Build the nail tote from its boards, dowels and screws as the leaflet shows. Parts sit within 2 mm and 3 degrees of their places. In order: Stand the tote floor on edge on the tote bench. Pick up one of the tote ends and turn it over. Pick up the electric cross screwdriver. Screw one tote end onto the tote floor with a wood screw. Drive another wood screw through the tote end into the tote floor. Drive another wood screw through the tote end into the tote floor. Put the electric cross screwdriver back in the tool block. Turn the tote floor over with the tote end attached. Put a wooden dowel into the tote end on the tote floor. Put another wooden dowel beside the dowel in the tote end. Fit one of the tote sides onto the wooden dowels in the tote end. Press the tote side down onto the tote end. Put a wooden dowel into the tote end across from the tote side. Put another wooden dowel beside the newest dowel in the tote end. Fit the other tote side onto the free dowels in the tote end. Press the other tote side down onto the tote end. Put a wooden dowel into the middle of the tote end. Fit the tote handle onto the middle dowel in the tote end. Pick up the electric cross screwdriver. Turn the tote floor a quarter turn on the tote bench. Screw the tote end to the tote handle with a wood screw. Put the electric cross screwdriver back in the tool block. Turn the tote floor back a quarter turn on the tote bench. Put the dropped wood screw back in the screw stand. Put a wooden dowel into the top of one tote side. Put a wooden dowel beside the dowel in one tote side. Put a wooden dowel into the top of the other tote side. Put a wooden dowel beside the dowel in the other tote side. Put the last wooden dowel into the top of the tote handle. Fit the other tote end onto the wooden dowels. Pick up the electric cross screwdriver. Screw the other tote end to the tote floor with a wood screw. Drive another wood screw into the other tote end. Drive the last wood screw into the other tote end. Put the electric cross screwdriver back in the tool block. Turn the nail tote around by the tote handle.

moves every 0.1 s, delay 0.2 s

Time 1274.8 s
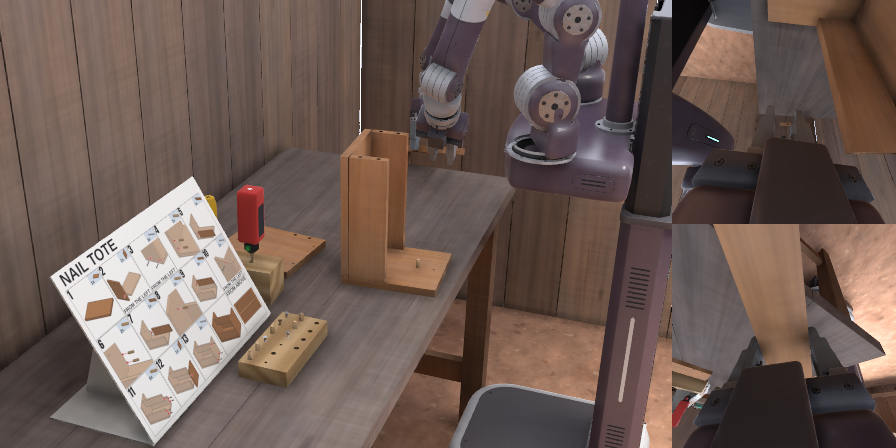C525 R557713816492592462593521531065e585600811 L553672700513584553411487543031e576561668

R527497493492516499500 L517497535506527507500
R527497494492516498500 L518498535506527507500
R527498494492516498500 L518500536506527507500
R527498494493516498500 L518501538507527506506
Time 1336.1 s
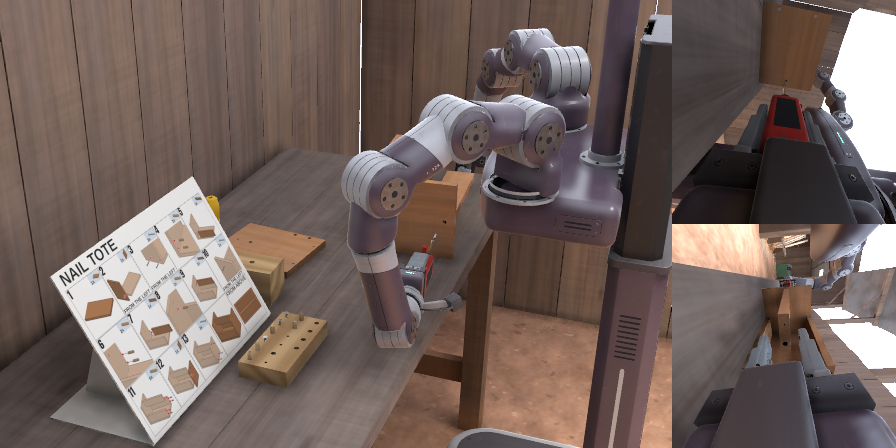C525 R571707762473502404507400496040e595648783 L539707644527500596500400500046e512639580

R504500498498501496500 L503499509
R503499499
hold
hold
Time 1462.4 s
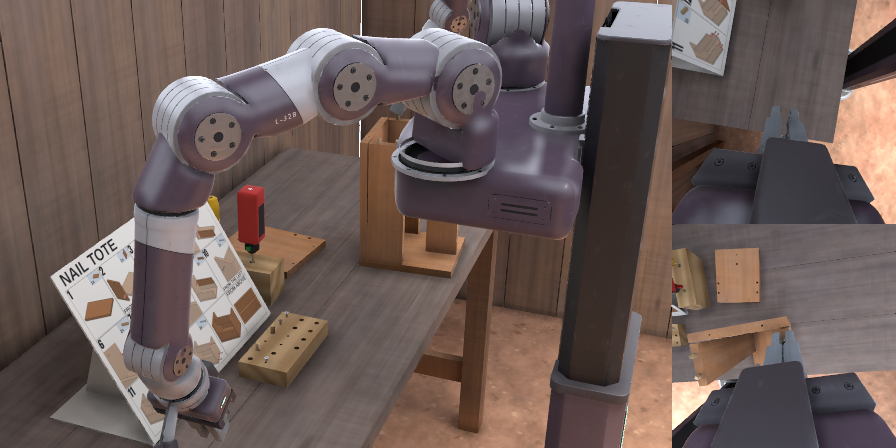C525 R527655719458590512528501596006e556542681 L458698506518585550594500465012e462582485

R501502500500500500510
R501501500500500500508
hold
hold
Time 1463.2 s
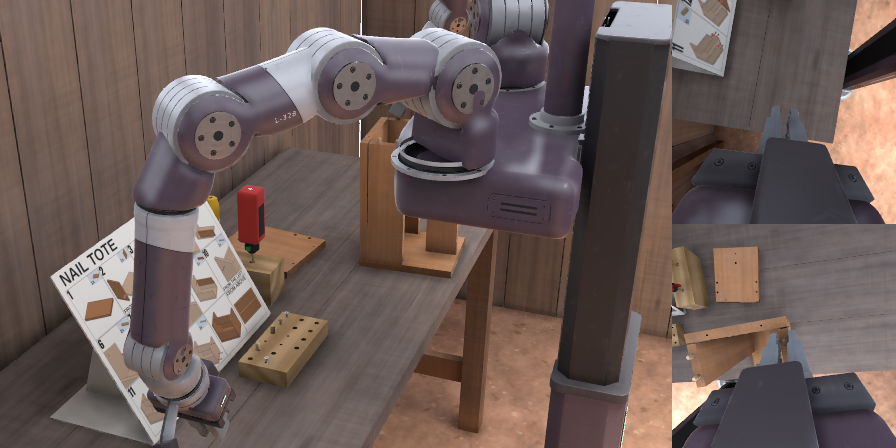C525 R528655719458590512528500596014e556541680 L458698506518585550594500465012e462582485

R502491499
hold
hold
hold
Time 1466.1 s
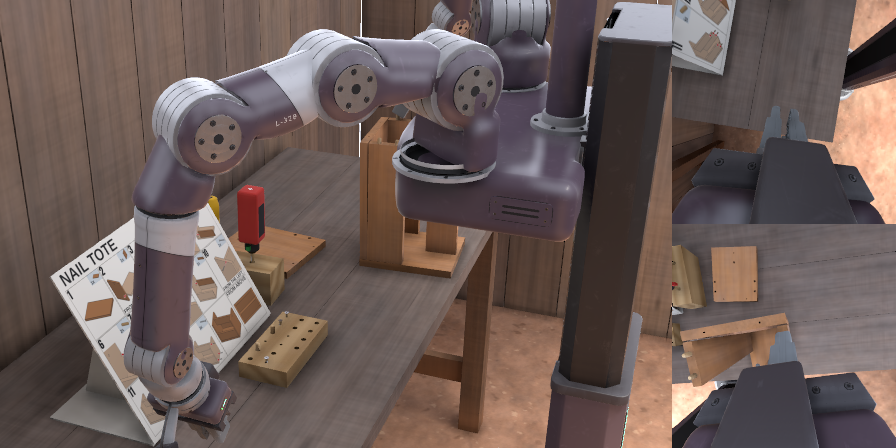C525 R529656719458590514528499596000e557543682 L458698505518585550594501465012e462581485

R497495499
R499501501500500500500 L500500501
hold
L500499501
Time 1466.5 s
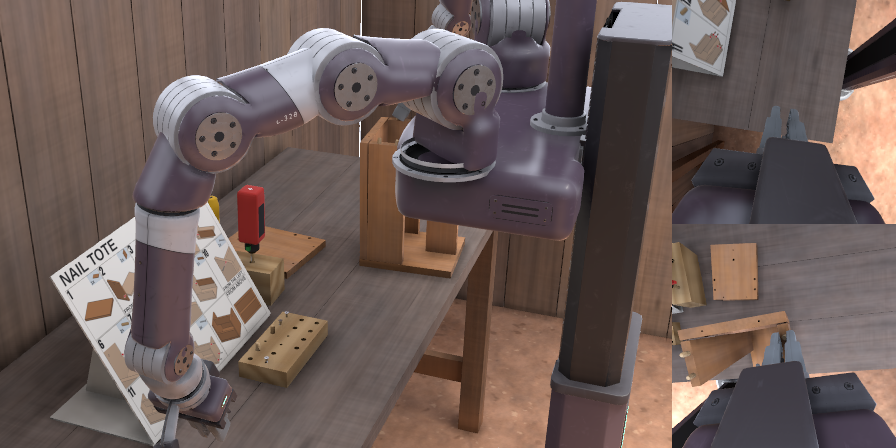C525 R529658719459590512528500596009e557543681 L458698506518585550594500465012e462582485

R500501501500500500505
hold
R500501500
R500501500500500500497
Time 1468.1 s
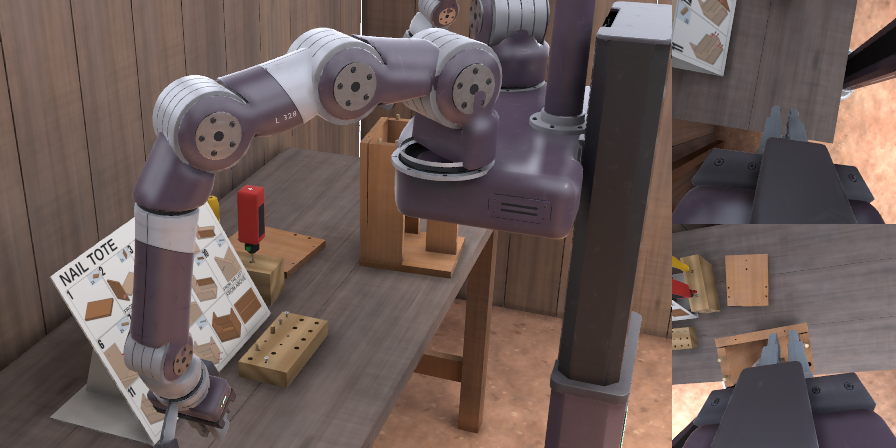C525 R517650709459590513530500595015e547535673 L458698506518585550594500465012e462582485

R467517452
R470519450499501500503
R472521449499502501500
R474522449
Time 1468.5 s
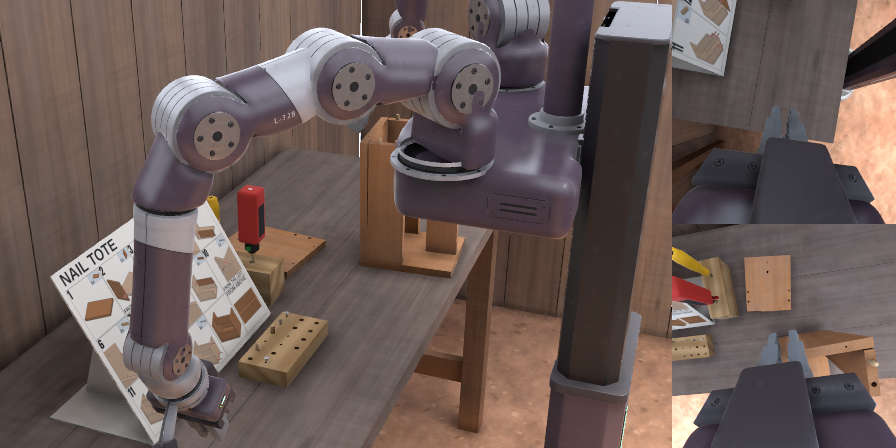C525 R502657689460590514531499595016e534539663 L458698506518585550594500465012e462582485

R477523449500501501500
R479524449
R480525449
R481525448499501501503
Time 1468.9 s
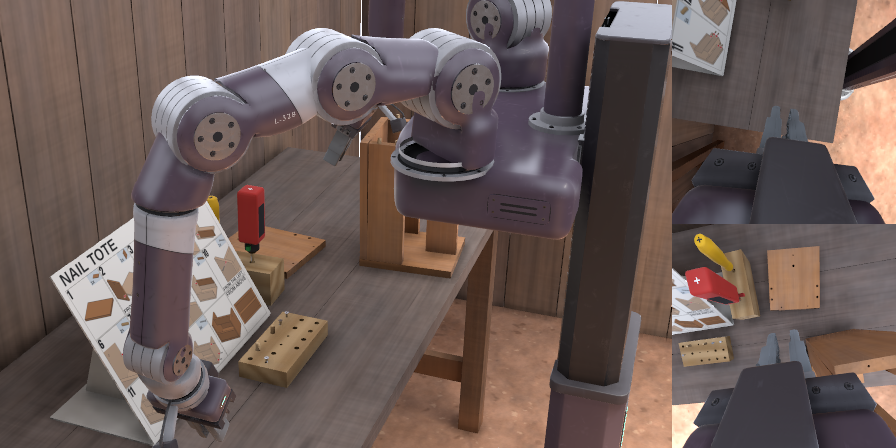C525 R492667667460590515533499594018e522547650 L458698506518585550594500465012e462582485

R482525449
R482526449499501501500
R482527448
R482527448
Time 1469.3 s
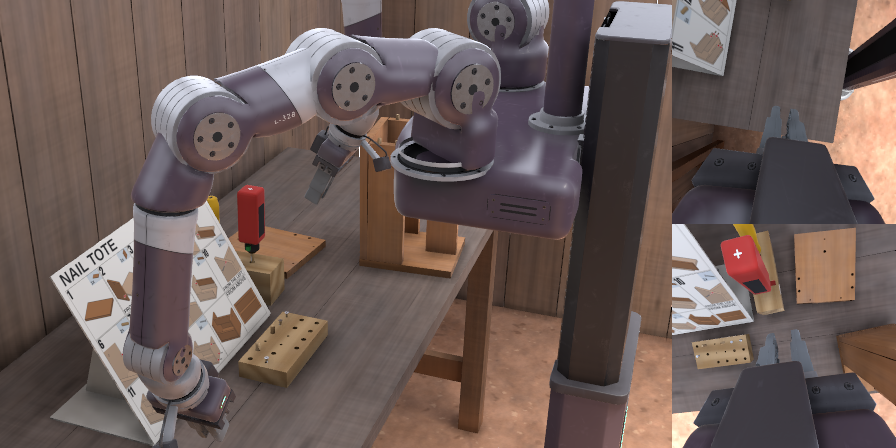C525 R485678646460591515534499594021e509558634 L458698506518585550594500465012e462582485

R481527449499501501500
R481527449
R480527449
R479527449
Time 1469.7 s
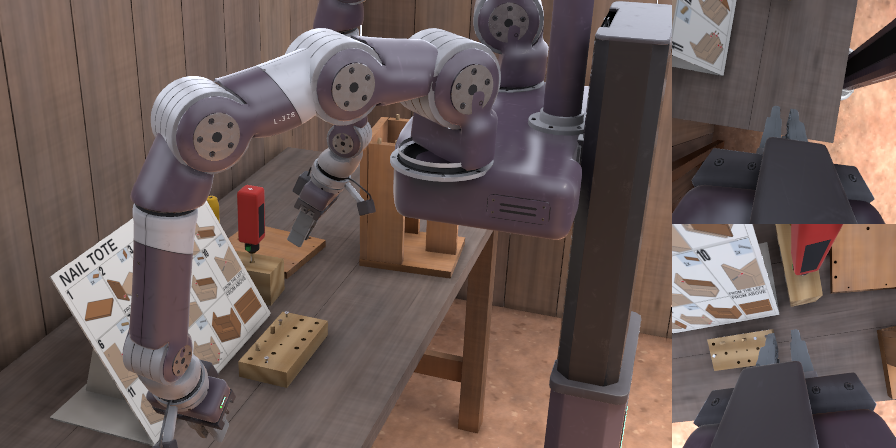C525 R478690625461591516535499594021e501569613 L458698506518585550594500465012e462581485

R478527449
R478527451
R480527456
R483527464
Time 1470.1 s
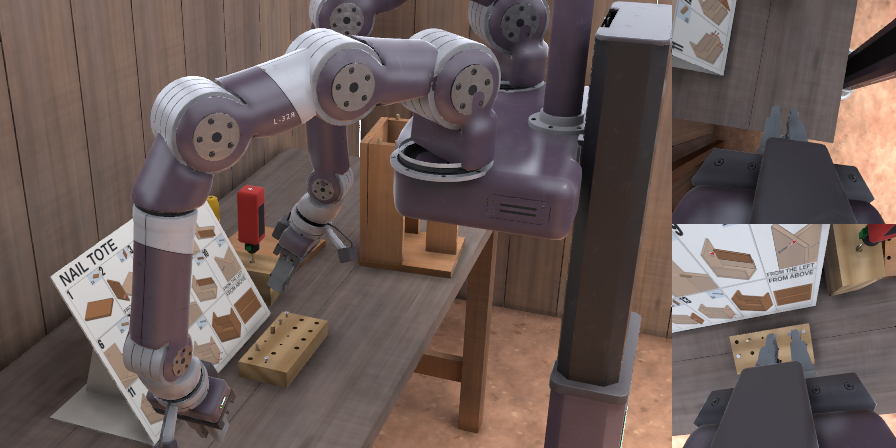C525 R470701604461590516535499594021e499581594 L458698506518585550594500465012e462581485

R488522477498501500500
R493515488
R497508495499500501500
R499502499
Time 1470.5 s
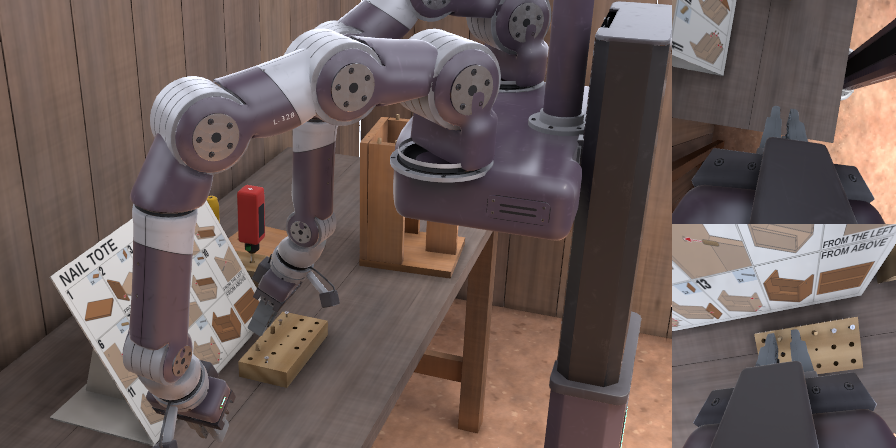C525 R464712591461591516536499593021e499592586 L458698506518585550594500465012e462581485

hold
hold
hold
hold
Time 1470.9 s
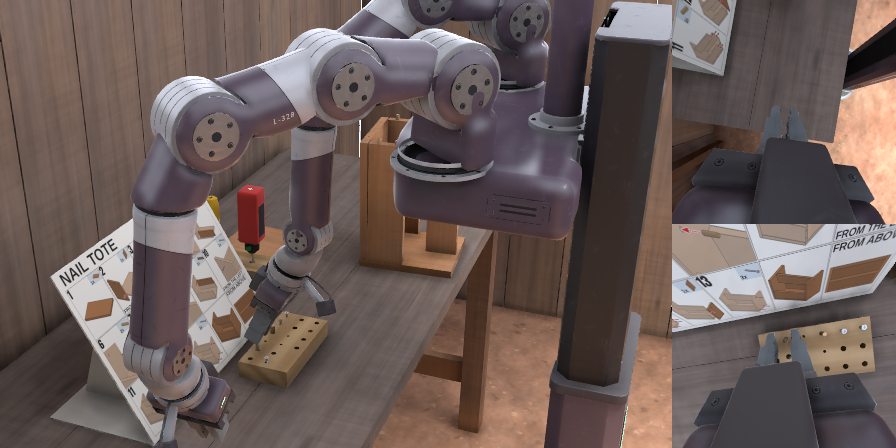C525 R463713590460591516536500593021e499593586 L458698506518585550594500465012e462581485

R501500502
hold
hold
hold
R501501500
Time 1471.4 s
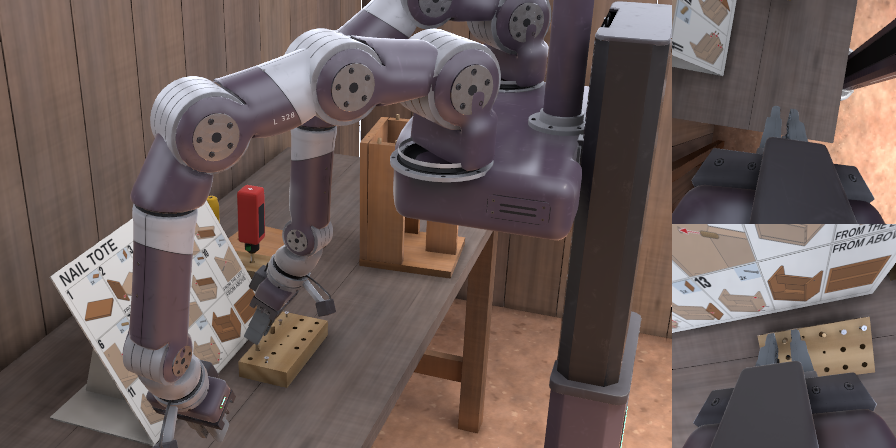C525 R463713590460591515536500593021e499593586 L458698506518585550594500465012e462581485

R501505500
R501508500
R501509500
R501508500
R501505500
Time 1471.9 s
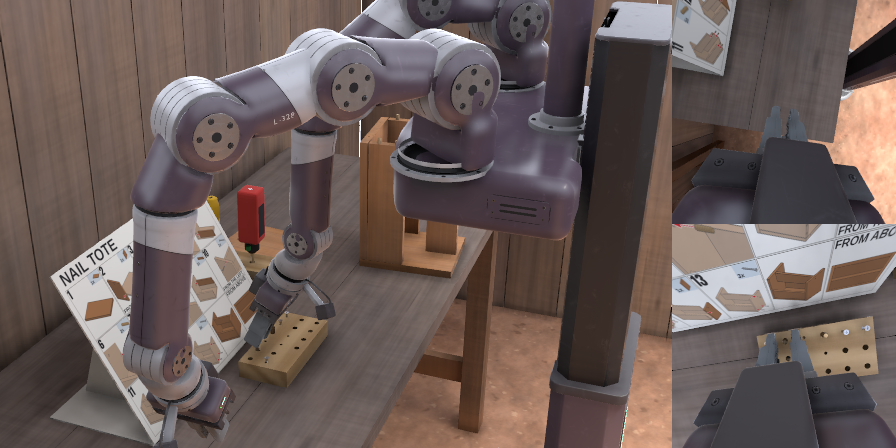C525 R463716590460591516536500593021e499596586 L458698506518585550594500465012e462581485

hold
R502500501
hold
hold
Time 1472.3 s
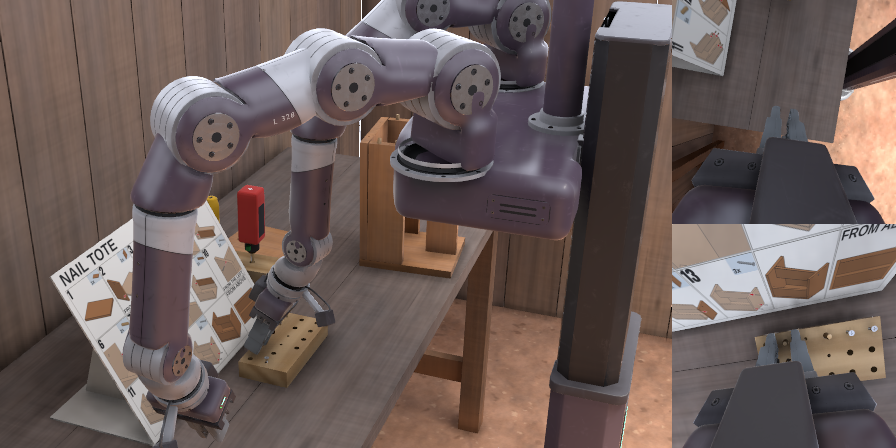C525 R463718590460591515536500593021e499598586 L458698506518585550594500465012e462581485

R501499501500500500479
hold
hold
R501499500
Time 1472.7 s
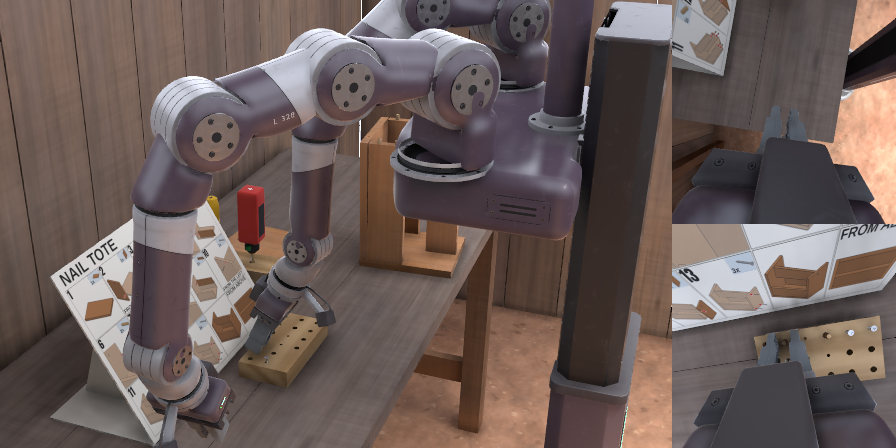C525 R463718590460591516536500593006e499598586 L458698506518585550594500465012e462581485

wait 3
R501496501
R502492501
R503483502
R505476505
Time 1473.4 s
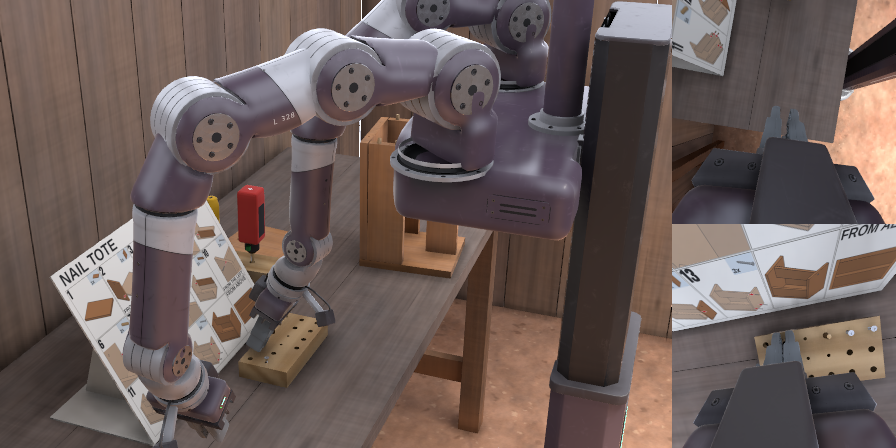C525 R463717590461591516536500593006e499596586 L458698506518585550594500465012e462581485

R511471515
R518469525
R526469535500499500500
R530470542
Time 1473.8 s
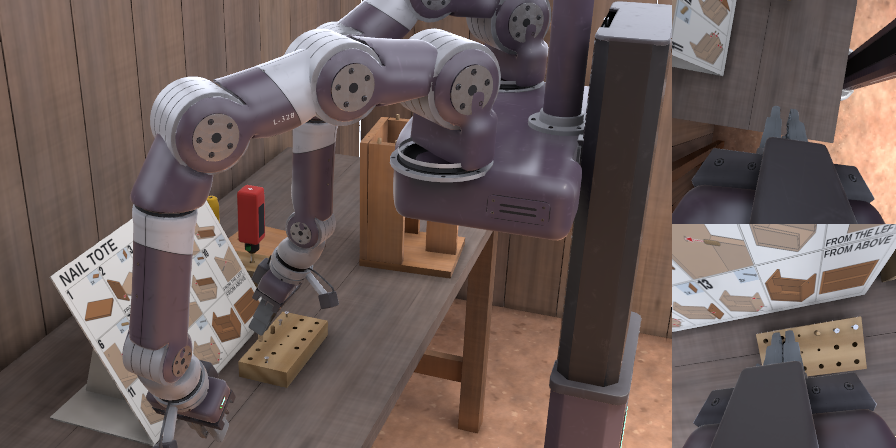C525 R466707594460591515536500593006e499584590 L458698506518585550594500465012e462582485

R532471543
R531470543501500500500
R530470543
R530468543501499500500
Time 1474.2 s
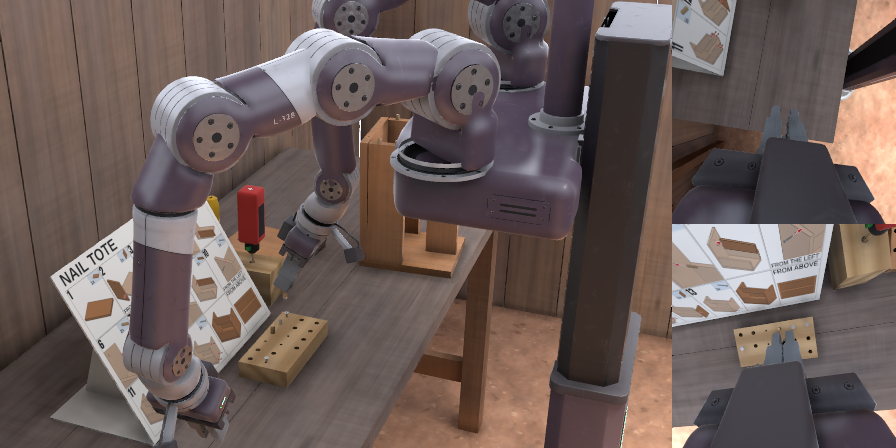C525 R477695610460591514535501594006e502571604 L458698506518585550594500465012e462582485

R529467543
R529466544e525467546 Le499500500
R529466545501500500500
R529465546501499500500
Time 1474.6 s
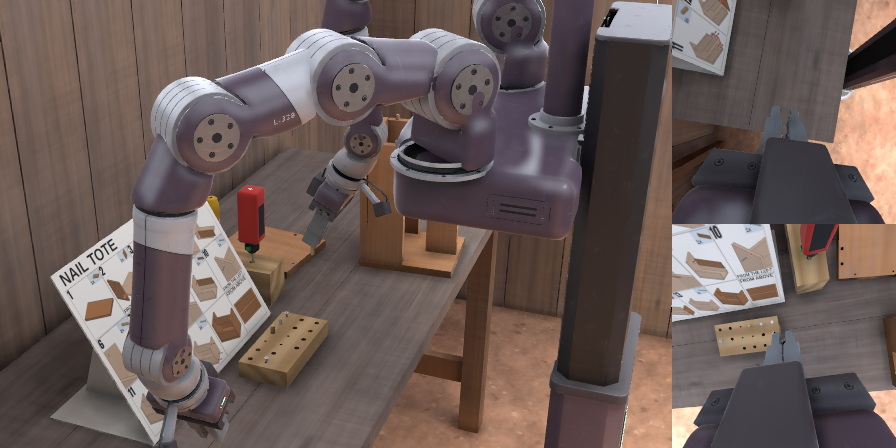C525 R489681627460591513533501594006e509558623 L458698506518585550594500465012e462582485

R529466546
R529467546
R528468546501500500500
R528469547501499499500
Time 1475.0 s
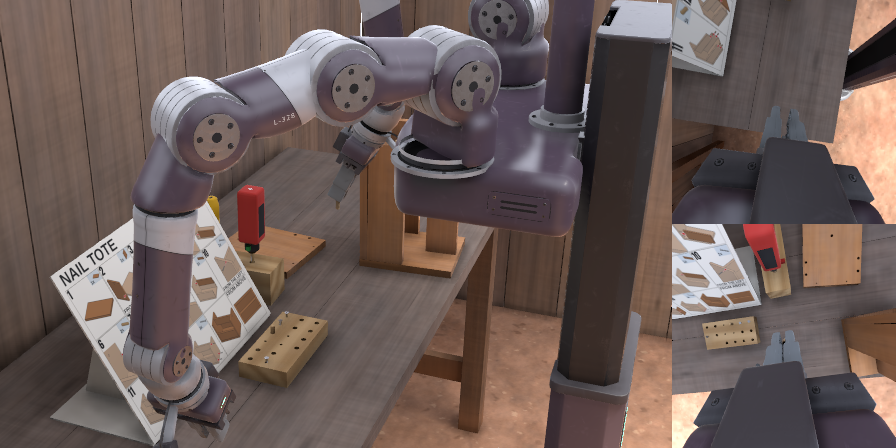C525 R500667646459590513532501595006e524544642 L458698506518585550594500465012e462582485

R528471548501499499500
R528473549
R529476550
R529477552501499500500
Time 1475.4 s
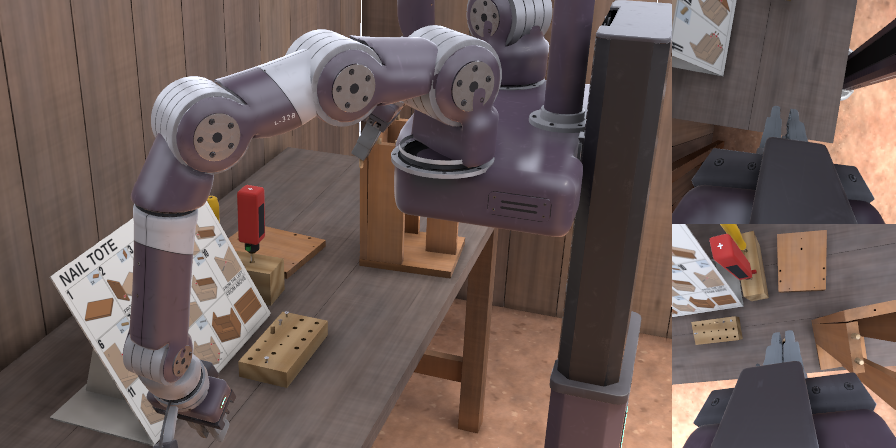C525 R510654665459590513531501595006e540532653 L458698506518585550594500465012e462582485

R530480553
R530483554
R530487554500500499500
R530490555
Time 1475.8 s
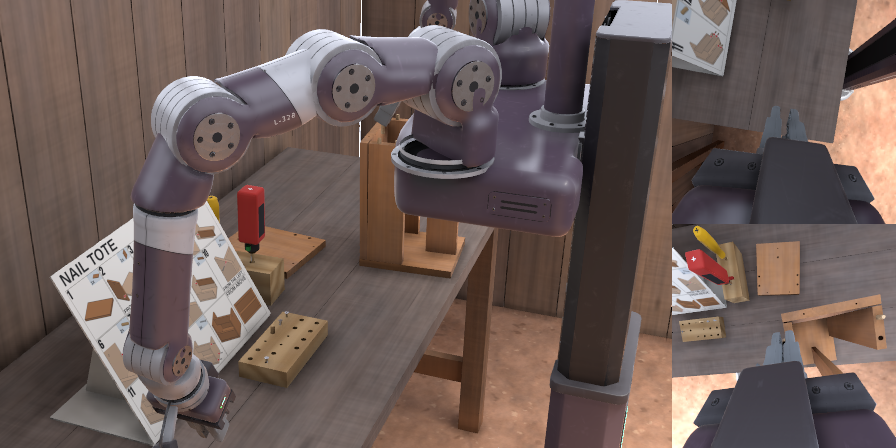C525 R521646686458590512530501596006e552526663 L458698506518585550594500465012e462582485

R529494553501499500500
R527499549
R521508537
R515515525
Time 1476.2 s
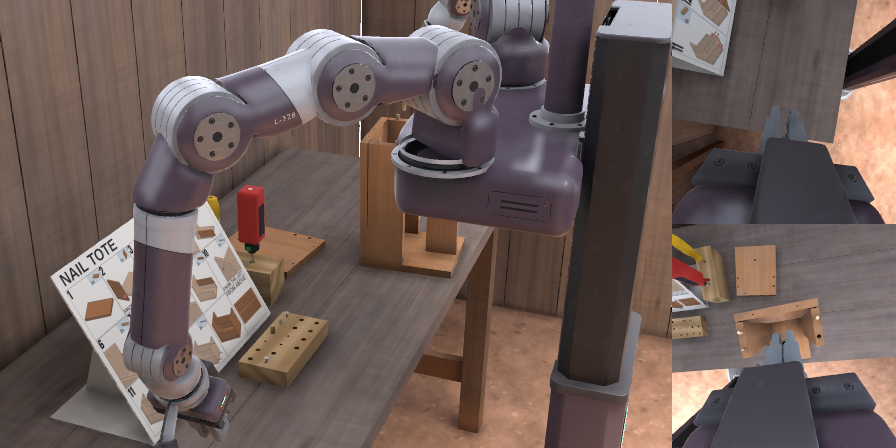C525 R532642708458590512528501596006e560528673 L458698506518585550594500465012e462582485

R507518513
R503518505
R501513501500500499500
R501506500
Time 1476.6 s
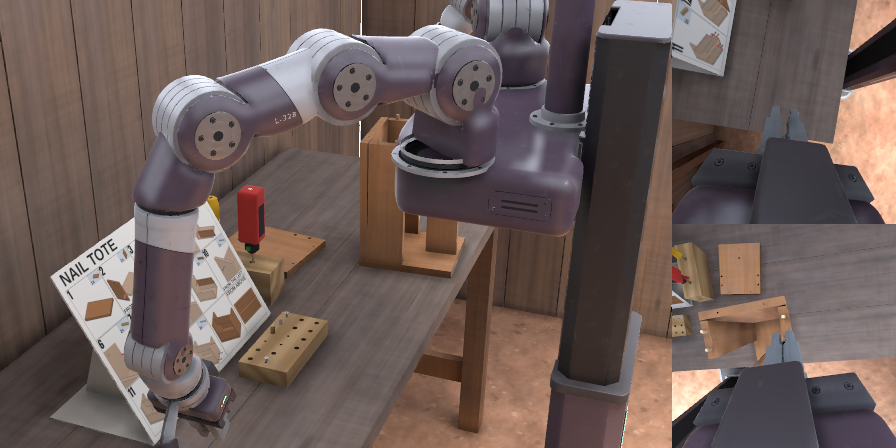C525 R537649717458590512528501596006e563536678 L458698506518585550594500465012e462582485

R501502499500500500500
hold
hold
hold
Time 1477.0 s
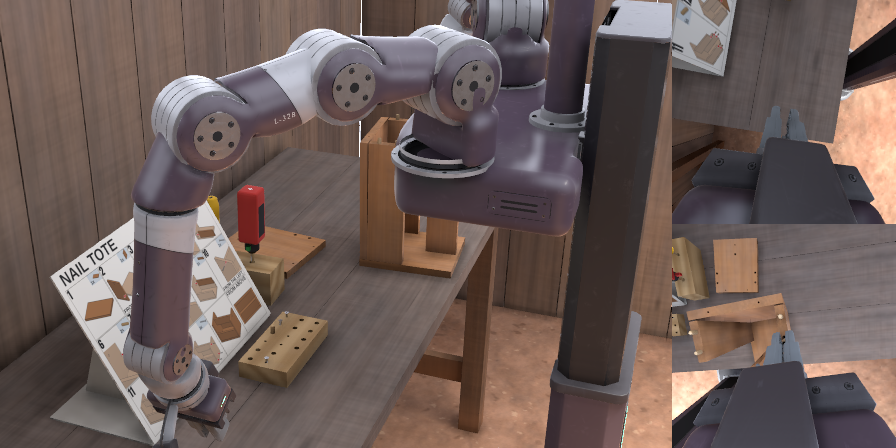C525 R537652717459590512528500596006e563537679 L458698506518585550594500465012e462582485

hold
hold
R501499498
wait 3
R499501500
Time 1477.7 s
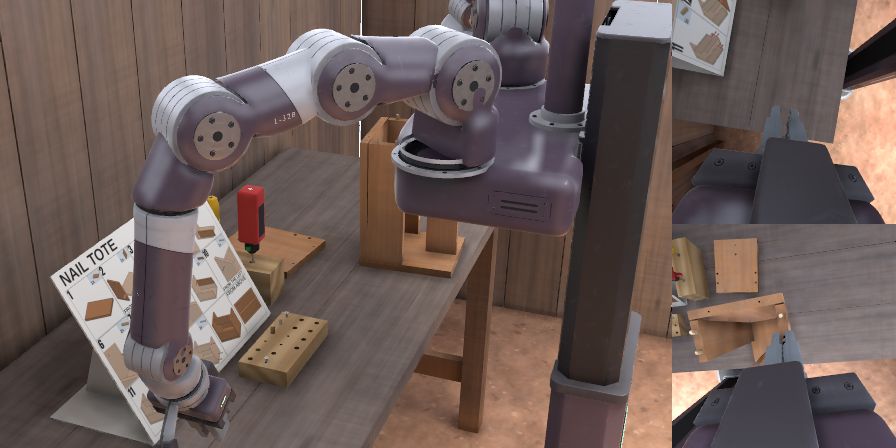C525 R537652717458590512528500596006e563537679 L458698506518585550594500465012e462582485

R498502500
R498503500
R499503500
R501503500
R501502500
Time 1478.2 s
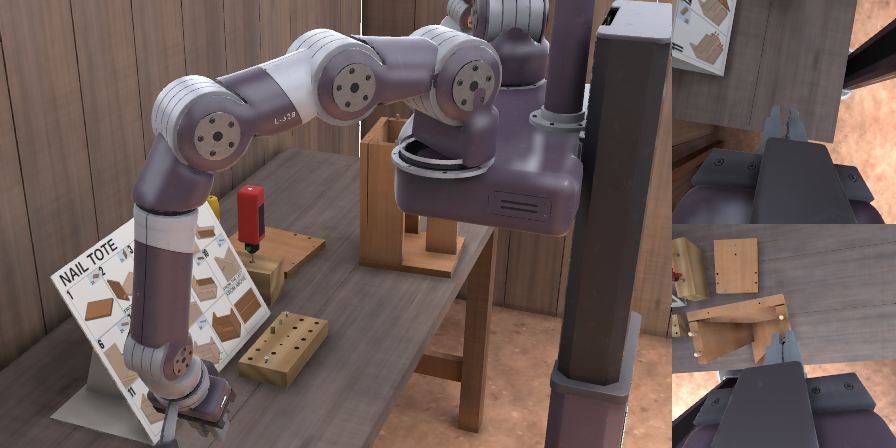C525 R536653717458590512528501596006e562538680 L458698506518585550594500465012e462582485

R501501499
hold
hold
hold
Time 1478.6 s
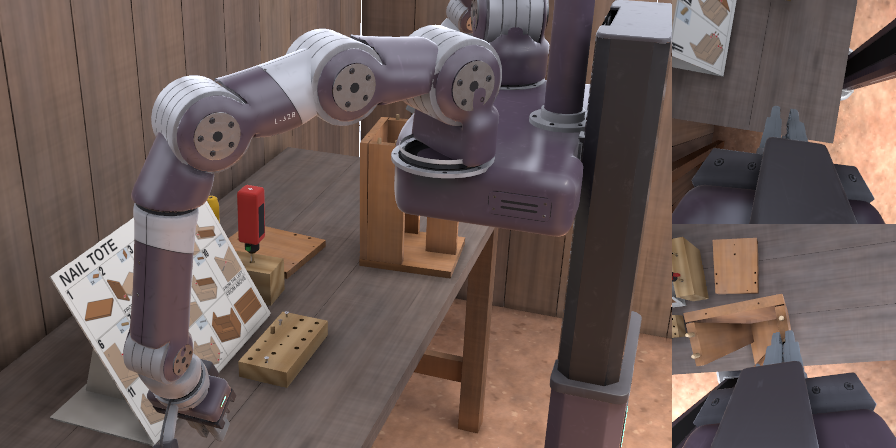C525 R536654717458590512528500596006e562539680 L458698506518585550594500465012e462582485

R501503499
R501505499
R501507499
R501508499
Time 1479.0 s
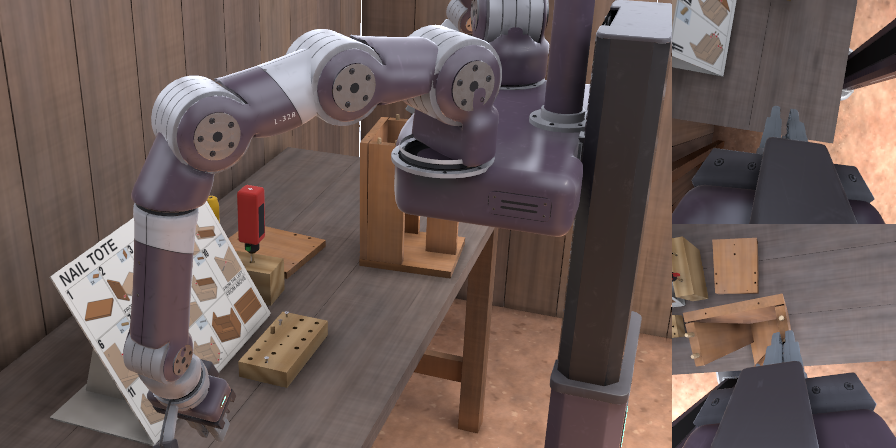C525 R536654717458590512528500596006e562539680 L458698506518585550594500465012e462582485

hold
hold
R501503499
R501502499499500500510
R501501500499500500508
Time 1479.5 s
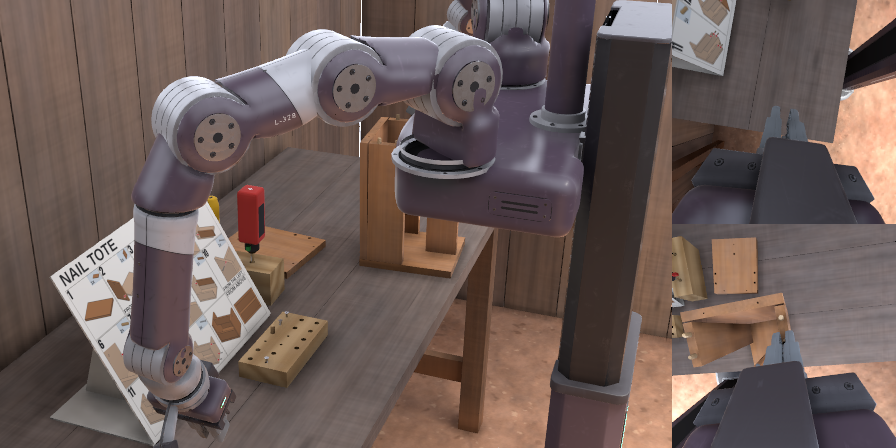C525 R536655717458590512528500596006e562540681 L458698506518585550594500465012e462582485

hold
hold
R501498498
R502492498500500499500
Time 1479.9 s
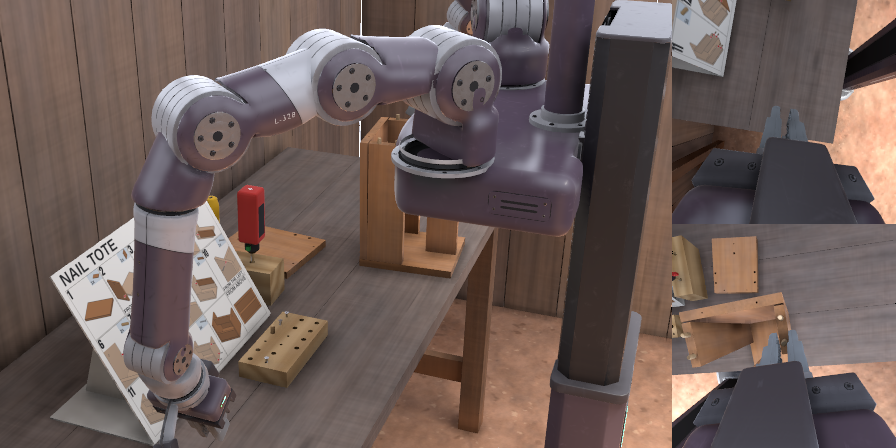C525 R536656717458590512528501596014e562540681 L458698506518585550594500465012e462582485

R503486498
R503487499
R502491500
hold
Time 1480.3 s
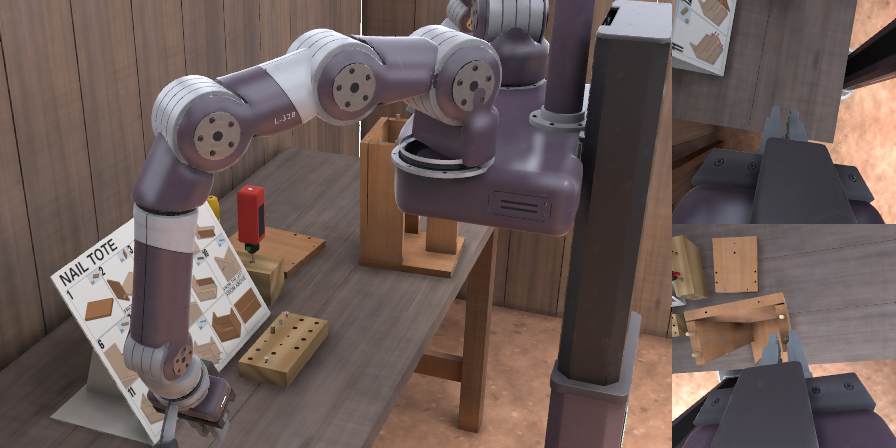C525 R536652717459590512528500596014e562537679 L458698506518585550594500465012e462582485

hold
hold
R501499499500500499486
hold
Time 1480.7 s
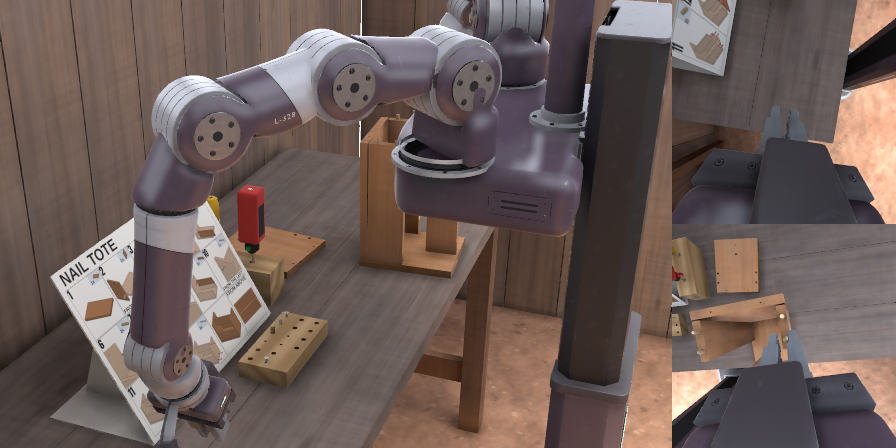C525 R536651717459590512528501596014e562536679 L458698506518585550594500465012e462582485

hold
hold
R501501500
R501505500
R501508500
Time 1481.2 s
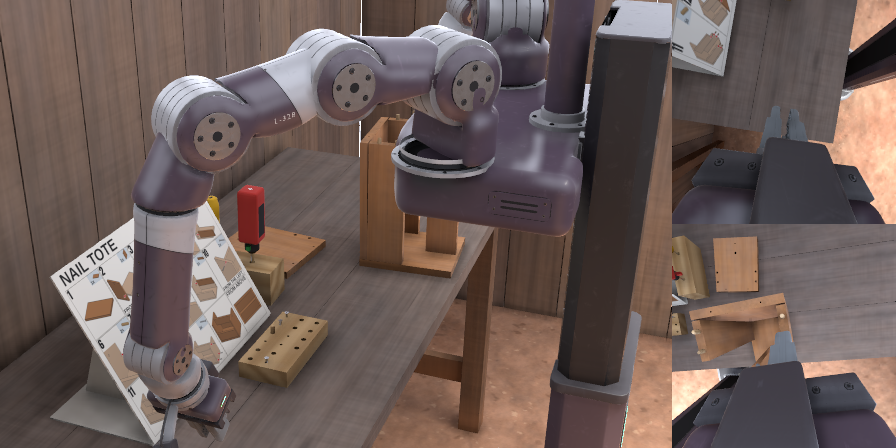C525 R536651716460591512528500596000e562536679 L458698506518585550594500465012e462582485

R501508499
R501507499
R501509499
R501512500500500500500
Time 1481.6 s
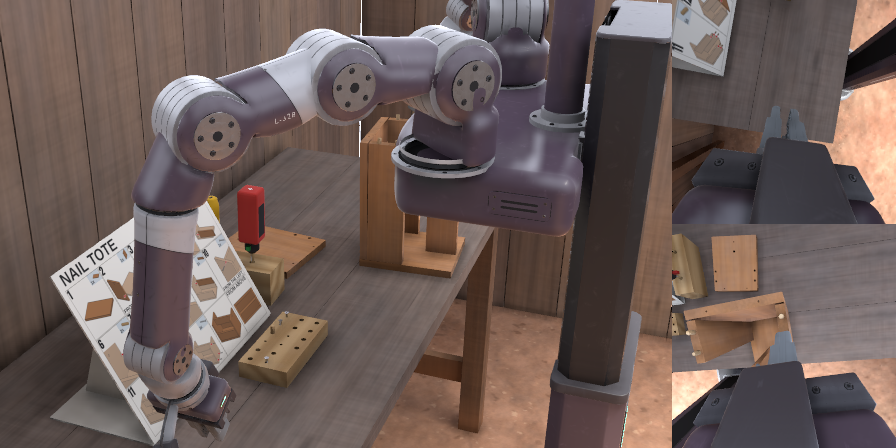C525 R536653717460591512528500596000e562538680 L458698506518585550594500465012e462582485

R500514500
R500516500
R500517500
R500517500
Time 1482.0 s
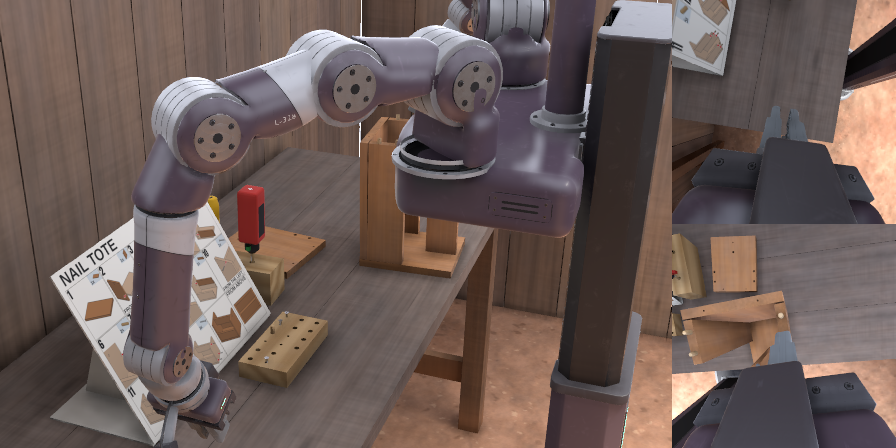C525 R537655717459590513528499596000e562540681 L458698505518585550594500465012e462582485

R500516500
hold
hold
R499517500
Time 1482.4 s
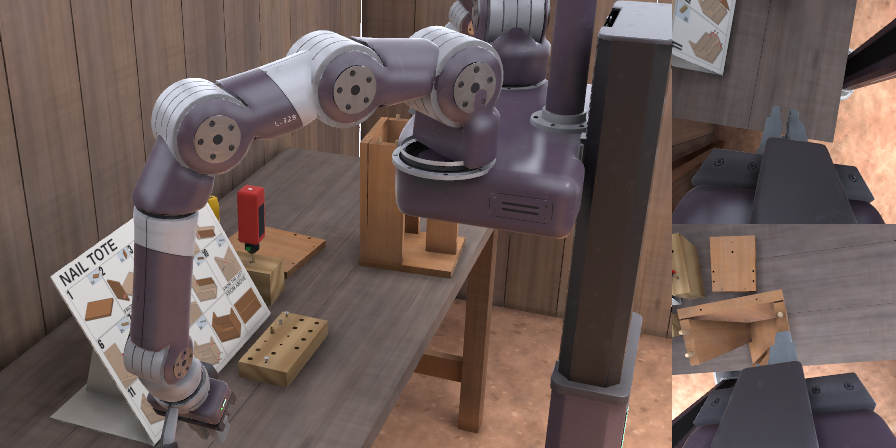C525 R537656717458590513528499596000e563541681 L458698505518585550594500465012e462582485

R499520500
hold
hold
R498517500
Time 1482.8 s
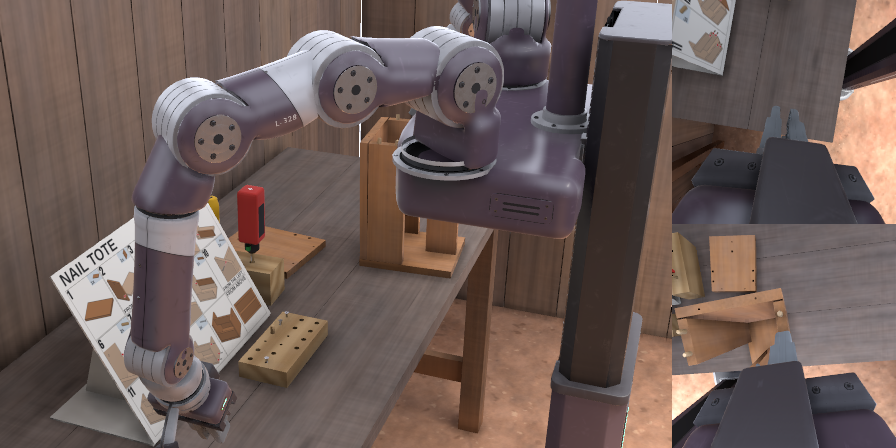C525 R537656717458590514528499596000e563542682 L458698505518585550594501465012e462582485

hold
R498516500
R498512500
R497506500
R496494499
R494481496
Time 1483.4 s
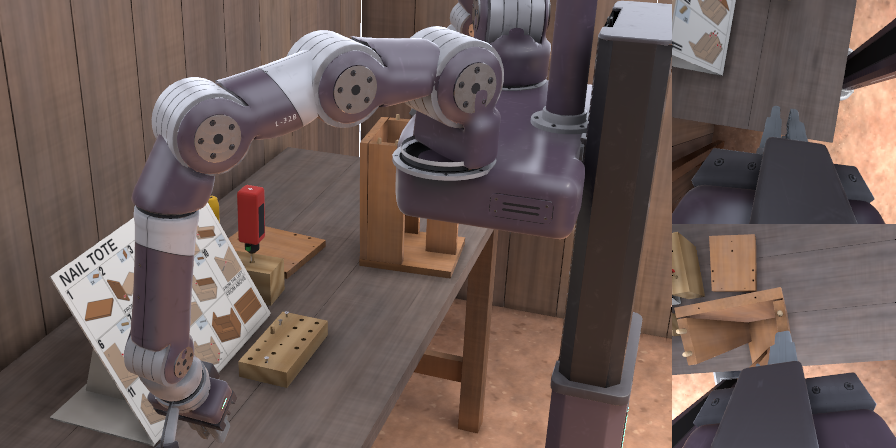C525 R537657716459590513528499596000e563541681 L458698506518585550594500465012e462582485

R487475485
R479478473500500500510
R471488462500500500507
R465498456
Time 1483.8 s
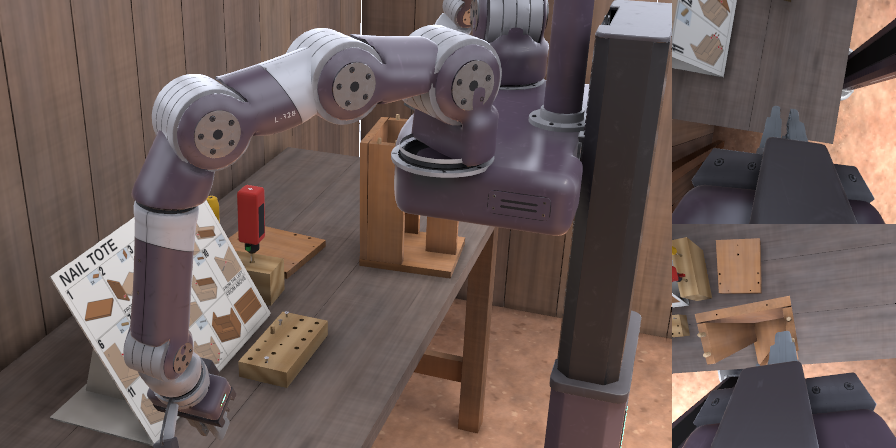C525 R532649711460591512528500596010e559533676 L458698506518585550594500465012e462581485

R463506453499500501504 L501500500
R462510452499500501505
R463514451
R465516451500500501503
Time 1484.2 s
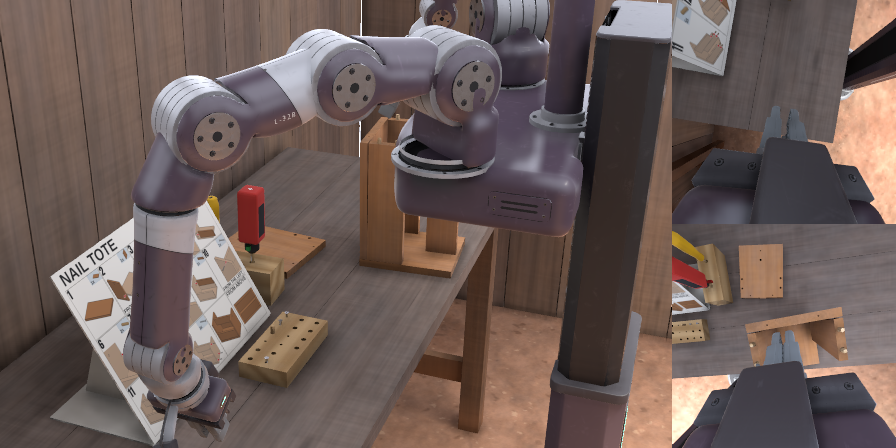C525 R517650692460591512529500596008e547531667 L458698506518585550594500465012e462582485

R466519451
R468522451500501501500
R469525453
R470526454500501501505
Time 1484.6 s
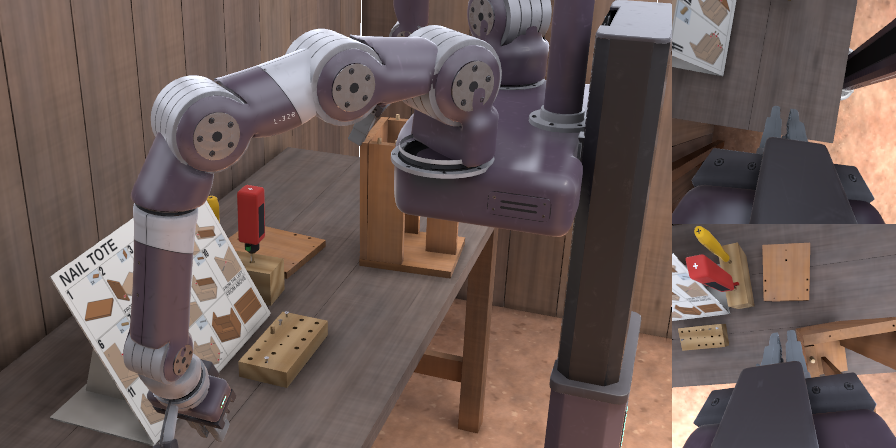C525 R503658671460591513530500595011e532537656 L458698506518585550594500465012e462581485

R472529454
R473531455499500501503
R474533455499500501500
R475535454499501501500
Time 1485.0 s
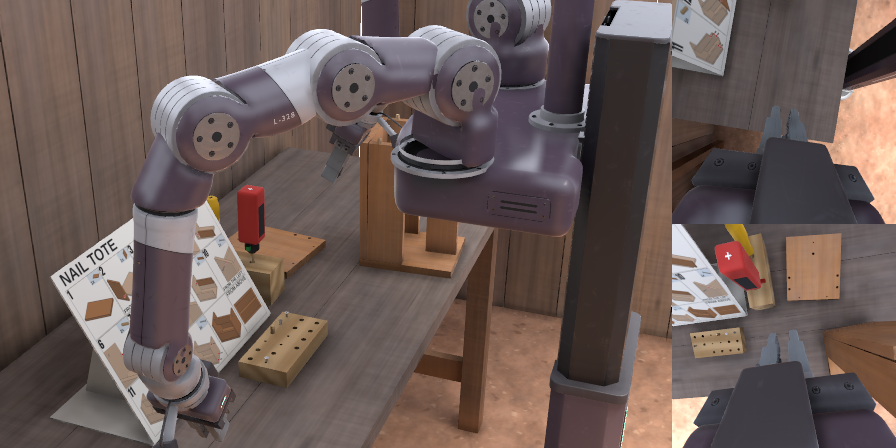C525 R491670652460591513531499595019e517548643 L458698506518585550594500465012e462581485

R477536454
R477537455499501501503
R478537456
R479536455499501501500
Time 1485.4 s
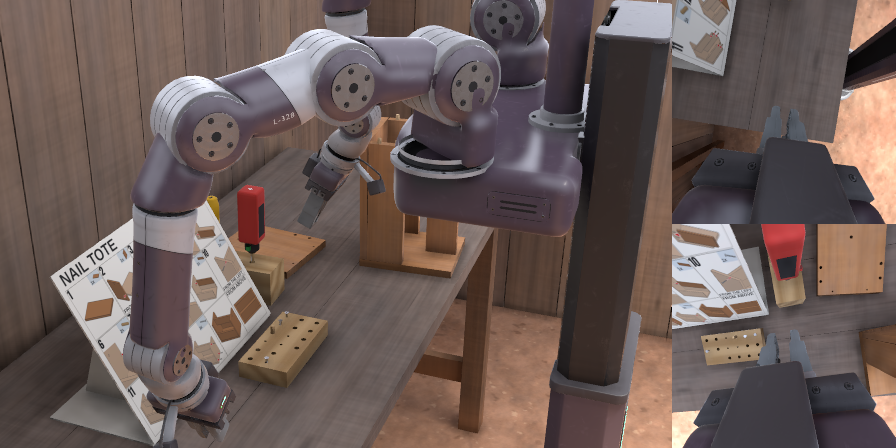C525 R481685633461591514532499595022e504563626 L458698506518585550594500465012e462581485

R480535455500501501500
R480535455499502501500
R482535458
R485533465499501501500
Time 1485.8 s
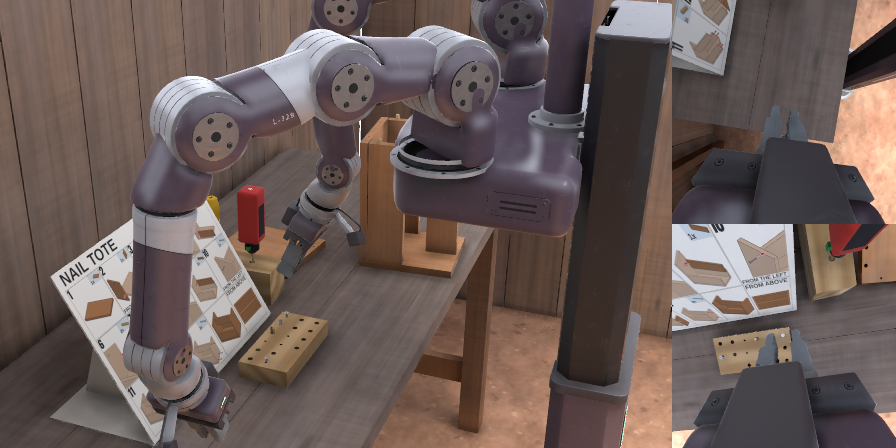C525 R473701615461591515535499594022e498579606 L458698506518585550594500465012e462581485

R490527476
R494518487
R498509496
hold
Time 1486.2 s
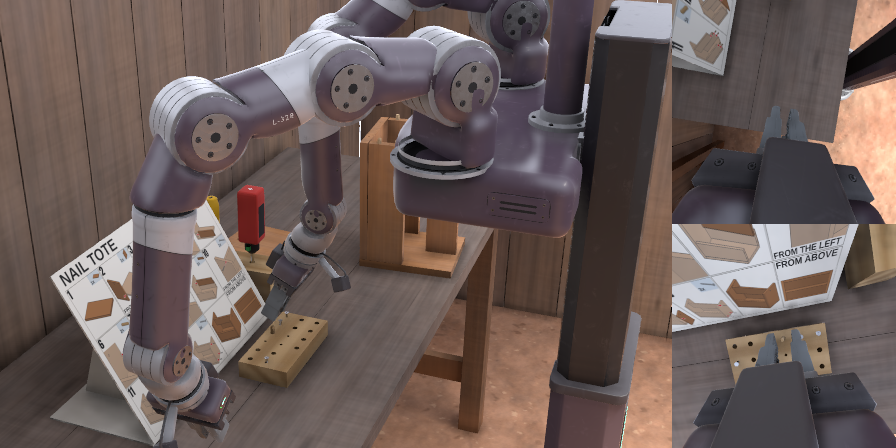C525 R469712604461591516536499593022e498590597 L458698506518585550594500465012e462581485

hold
hold
hold
hold
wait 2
